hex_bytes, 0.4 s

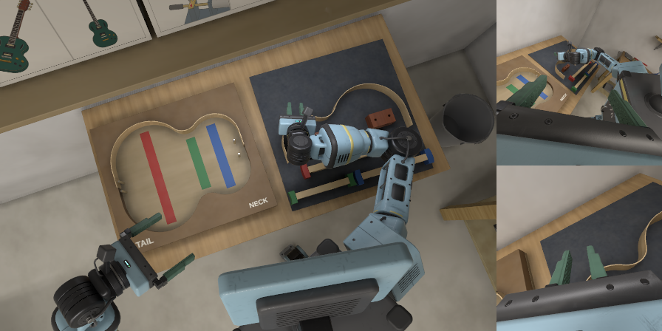R 156 1142 390, 3 57 82, 100 1 -4, 28. L -165 794 -26, 73 42 54, 66 -23 -71, 110. Base. Camera 1271, 0 99 17, 100 0 0

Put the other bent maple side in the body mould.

84FCDF8C15548069E4BEB800800800800800800000800800800
